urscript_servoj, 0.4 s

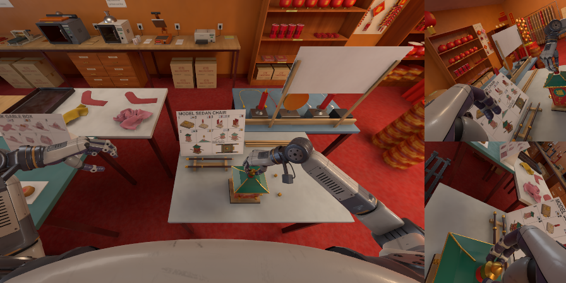R joints 14 49 -29 120 68 -69 -30, 413 -177 1042, 0 -1 -100, 35 94 -1, 19, tips 15 28 124, 24 63 125, 6 62 125, -10 43 56, -22 42 51. L joints -6 34 43 117 100 -98 -33, 369 352 1205, 10 -47 -87, -65 64 -42, 46, tips 15 -16 124, 24 -77 125, 6 -77 125, -10 -41 66, -22 -39 60. Torso joints 907. Base. Head 0 51. Camera 125 0 1612, 63 0 -78, 0 -100 0
servoj([0.2501, 0.8591, -0.5069, 2.0872, 1.1906, -1.2017, -0.5151]) # right
rq_move(204) # right
set_thumb([0.015, 0.028, 0.124]) # right
set_index([0.024, 0.063, 0.125]) # right
set_middle([0.006, 0.062, 0.125]) # right
set_ring([-0.010, 0.043, 0.056]) # right
set_little([-0.022, 0.042, 0.051]) # right
servoj([-0.1039, 0.5918, 0.7464, 2.0461, 1.7530, -1.7030, -0.5785]) # left
rq_move(132) # left
set_thumb([0.015, -0.016, 0.124]) # left
set_index([0.024, -0.077, 0.125]) # left
set_middle([0.006, -0.077, 0.125]) # left
set_ring([-0.010, -0.041, 0.066]) # left
set_little([-0.022, -0.039, 0.060]) # left
set_torso([0.907])
set_base([0.000, 0.000, 0.0000])
set_head([0.0014, 0.8947])

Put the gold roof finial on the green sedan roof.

servoj([0.0155, 0.6396, -0.4169, 2.3162, 0.3552, -1.3767, 0.4322]) # right
rq_move(244) # right
set_thumb([0.018, 0.043, 0.121]) # right
set_index([0.022, 0.053, 0.122]) # right
set_middle([0.006, 0.057, 0.124]) # right
set_little([-0.021, 0.041, 0.051]) # right
servoj([-0.1028, 0.5927, 0.7439, 2.0419, 1.7514, -1.7030, -0.5813]) # left
rq_move(130) # left
set_index([0.024, -0.078, 0.125]) # left
set_middle([0.006, -0.078, 0.125]) # left
set_little([-0.021, -0.039, 0.060]) # left
set_base([0.000, 0.000, -0.0001])
